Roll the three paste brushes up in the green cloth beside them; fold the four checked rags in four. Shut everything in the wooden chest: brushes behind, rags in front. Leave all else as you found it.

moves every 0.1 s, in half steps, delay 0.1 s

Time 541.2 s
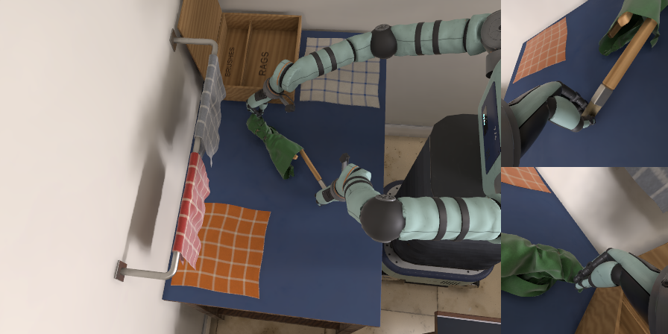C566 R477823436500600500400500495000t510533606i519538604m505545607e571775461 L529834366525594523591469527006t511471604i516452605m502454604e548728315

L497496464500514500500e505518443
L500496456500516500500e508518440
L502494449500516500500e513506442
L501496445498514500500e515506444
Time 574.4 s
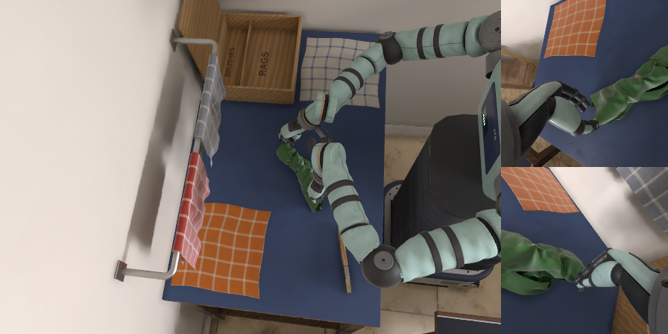C566 R502823409500600500400500495000t509536605i518535603m505546608e577785463 L524812366536588530558453567028t513481604i517440605m503440605e550752300

hold
hold
hold
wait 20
L506496497501500504500t500501500i500499500m500499500
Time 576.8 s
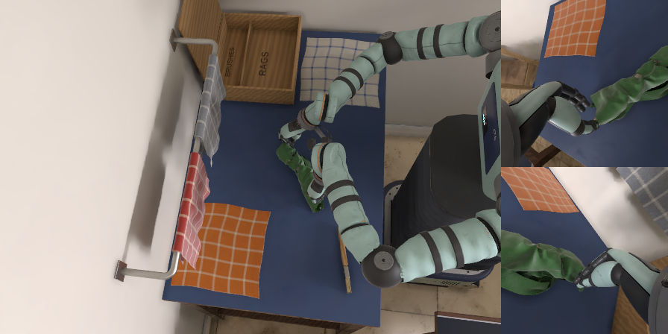C566 R502823409500600500400500495000t509536605i518535603m505546608e577785463 L524812366536588530558453567028t513481604i517440605m503440605e550752300

L511496495503502510500
L517496490504504516500
L520496485503506520500t500501500
L524498485503508524500
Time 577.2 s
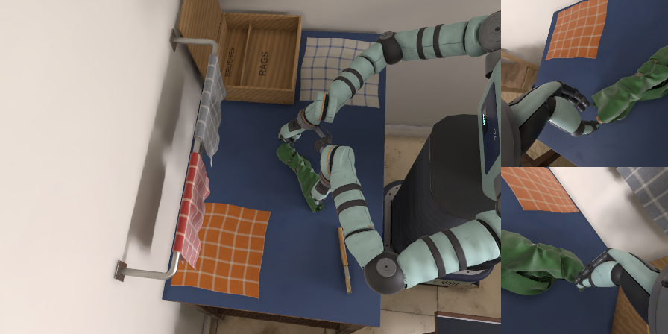C566 R502823409500600500400500495000t509536605i518535603m505546608e577785463 L527811364525592531567460563030t513482604i518439605m503439605e551752295

L524498483505508526500
L526498483505508526500e519520463
L526498485505508526500e520520467
L523502489507508525500
